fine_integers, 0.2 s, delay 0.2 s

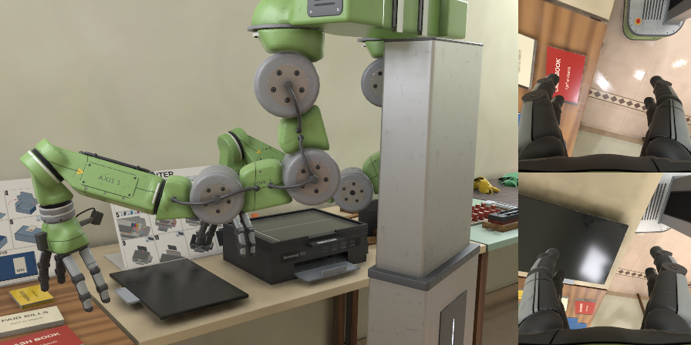R 397 15 147, 0 16 -99, -100 1 0, 126, tips 19 -74 147, 18 74 147, -18 74 147, -18 -74 147. L 402 440 160, 0 -15 -99, -100 2 0, 126, tips 19 74 147, 18 -74 146, -18 -74 147, -18 74 147. Base. Camera -509 1009 567, 62 -77 -17, -78 -63 0
39714,1467,14654,-21217,21533,1681,12610,1877,-7423,14679,1842,7405,14651,-1842,7405,14696,-1842,-7362,14696,40202,44008,15997,21300,-21634,1594,12610,1879,7441,14684,1842,-7389,14649,-1842,-7385,14662,-1842,7390,14665,0,0,0

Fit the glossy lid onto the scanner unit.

39795,1440,11314,-21218,21531,1671,12610,1873,-7422,14679,1842,7398,14657,-1842,7387,14707,-1842,-7393,14684,40241,44024,12700,21306,-21637,1589,12595,1872,7438,14687,1842,-7398,14642,-1842,-7316,14618,-1842,7320,14622,0,-4,-1
